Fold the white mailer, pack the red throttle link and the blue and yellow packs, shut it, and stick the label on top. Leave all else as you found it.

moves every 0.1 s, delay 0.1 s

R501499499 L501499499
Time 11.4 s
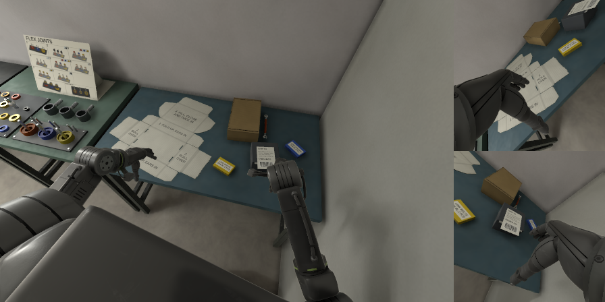C553 R541643333500600500541500591081t513490603i518589604m503590605r489590602l476588586e550618240 L429647346500600500459500409080t513510603i518411604m503411605r489410602l476412586e399598254 E523554

L509500501500505500500
L522501505501512499500
L534502508501519498500
R500500499 L539502510501521498500
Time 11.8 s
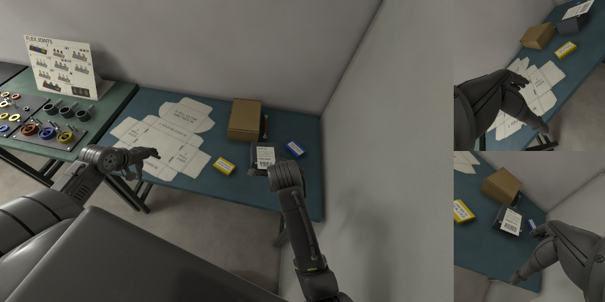C553 R541643333500600500541500591081t513490603i518589604m503590605r489590602l476588586e550618241 L433648347500600500451500413080t513510603i518411604m503411605r489410602l476412586e399598256 E523554

L540502510501522498500
L540502510502522497500
L541502510502523497500
L541501510501522497500
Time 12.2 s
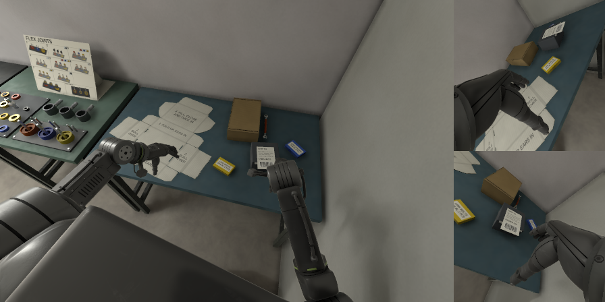C553 R541643333500600500541500591081t513490603i518589604m503590605r489590602l476588586e550618240 L448649351503600501429503429080t513510603i518411604m503411605r489410602l476412586e398598267 E523554

L541501510501522497500
L540502510501522497500
L540502510502522497500
L540502510502522497500
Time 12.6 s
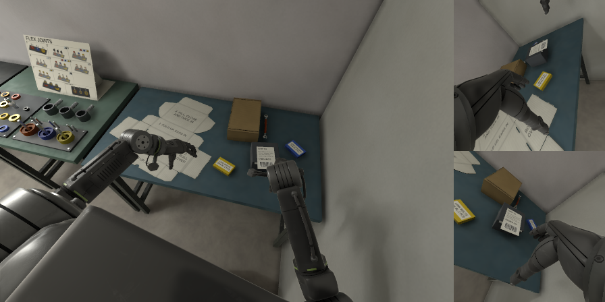C553 R541643333500600500541500591081t513490603i518589604m503590605r489590602l476588586e550618240 L462650355506600501413506452080t513510603i518411604m503411605r489410602l476412586e403599279 E523554

L541501510502522498500
L541502510501522498500
L541502510501522498500
L540502510501522497500
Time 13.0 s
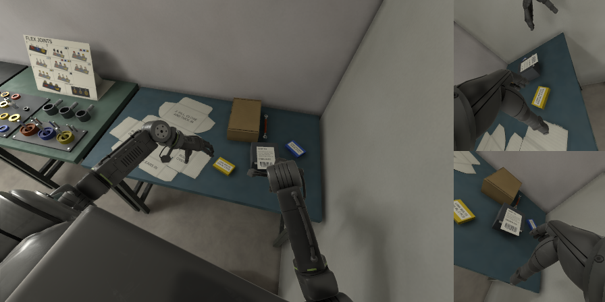C553 R541643333500600500541500591081t513490603i518589604m503590605r489590602l476588586e550618240 L477652359509600500403509478080t513510603i518411604m503411605r489410602l476412586e412602291 E523554

L540501511501522497500
L540501510502522497500
L541502510502522498500e540493535
L540502510502522498500e540486538
